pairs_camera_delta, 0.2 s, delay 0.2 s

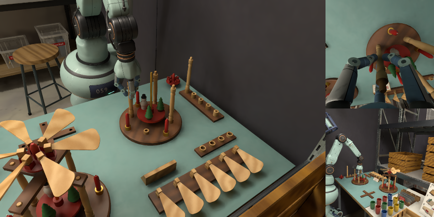R -125 -58 871, -1 75 66, 99 12 -12, 13, tips 0 -14 147, 13 7 147, -13 7 147. Base. Camera 1432, 4 -78 -62

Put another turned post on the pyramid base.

position x=-1 y=+5 z=+3 rotation rx=+0.4 ry=+0.2 rz=-0.3 grip=-13 thumb thumb_x=+0 thumb_y=+8 thumb_z=-4 index index_x=-12 index_y=-5 index_z=-6 middle middle_x=+12 middle_y=-7 middle_z=-7 | base forward=+0 left=+0 turn_left=+0.0
